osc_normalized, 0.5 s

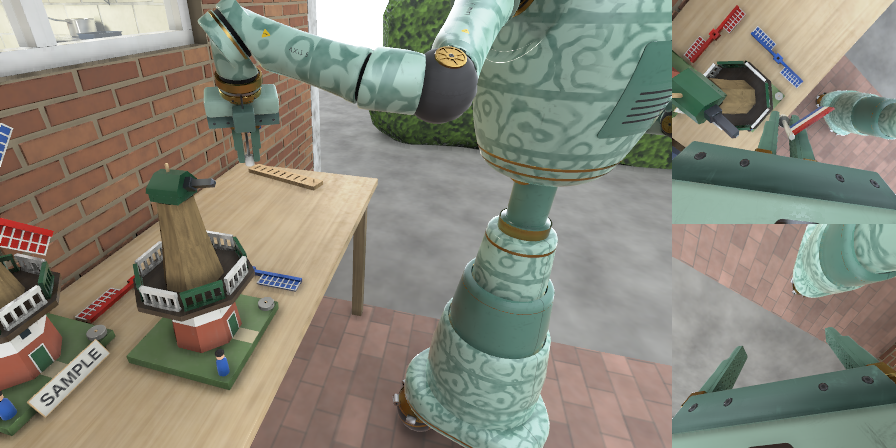R 133 -320 959, -1 0 -100, 0 100 0, 110. L 101 674 1163, 32 -7 -95, -23 -97 0, 15. Base. Camera -547 821 1402, 77 -38 -51, -45 -90 -1

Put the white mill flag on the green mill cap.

[0.000, 0.000, 0.000, 0.000, 0.000, 0.000, -1.00, 0.155, 0.664, 0.196, -0.027, -0.058, 0.343, 1.00, 0.000, 0.000, 0.000]
